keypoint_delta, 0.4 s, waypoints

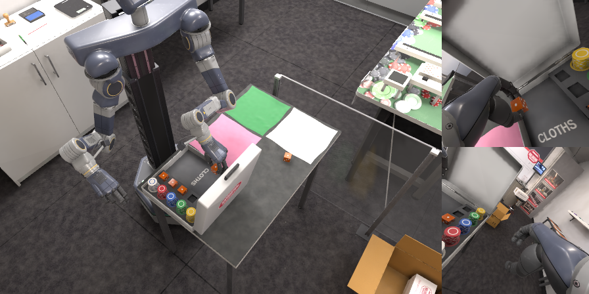R -394 1103 600, 20 97 -16, 73 -26 -63, 45, tips 15 16 125, 24 77 126, 7 77 126, -10 40 66, -21 39 59. L -44 1171 775, 2 100 1, -78 1 63, 25, tips 15 -26 124, 24 -66 126, 6 -67 125, -10 -42 56, -22 -41 52. Base. Camera 1284, -2 80 60, 100 2 0

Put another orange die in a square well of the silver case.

R500500500503499497497501503t500500500i500500500m500500500r500500500l500500500 L419503419512501492490501511t502484496i499508497m500507498r500500500l501500500 B500500500
